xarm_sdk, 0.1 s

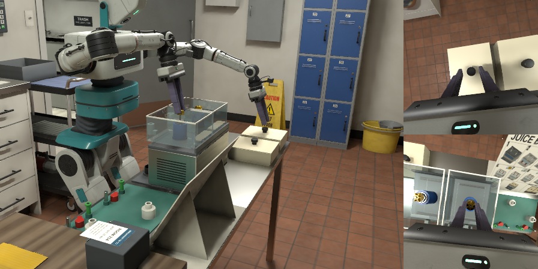R 430 -104 292, 26 0 -97, -1 -100 0, 26. L 635 481 118, 34 -1 -94, -2 -100 0, 50. Base. Camera 1041 -1440 687, -34 88 -32, 93 37 3
right.set_servo_cartesian([429.7, -104.3, 292.1, 180.0, -15.0, -0.7])
right.set_gripper_position(172)
left.set_servo_cartesian([635.0, 480.5, 118.3, -180.0, -20.1, -1.2])
left.set_gripper_position(331)
base.move(0.0, 0.0, 0.0)

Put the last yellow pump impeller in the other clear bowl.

right.set_servo_cartesian([429.7, -104.8, 289.9, 180.0, -15.0, -0.7])
right.set_gripper_position(99)
left.set_servo_cartesian([634.9, 480.5, 118.4, -179.9, -20.2, -1.3])
base.move(-0.1, 0.0, 0.0)
